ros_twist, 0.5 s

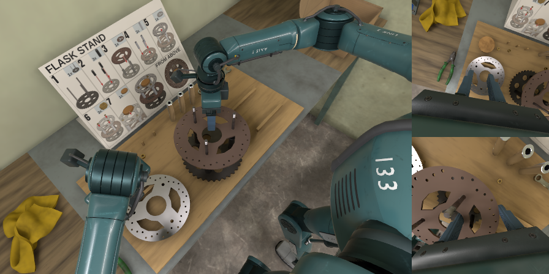R 490 -48 127, -1 2 -100, 69 -72 -2, 78. L 458 269 204, 35 3 -93, 9 -100 0, 32. Base. Camera 186 280 724, 38 -37 -85, -74 -67 -3

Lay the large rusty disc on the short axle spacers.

right_twist: {linear: {x: 0.000, y: 0.002, z: -0.071}, angular: {x: 0.00, y: 0.00, z: 0.00}}
right_gripper: {position: 0.068}
left_twist: {linear: {x: 0.000, y: 0.000, z: 0.000}, angular: {x: 0.00, y: 0.00, z: 0.00}}
left_gripper: {position: 0.032}
cmd_vel: {linear: {x: 0.000, y: 0.000}, angular: {z: 0.000}}
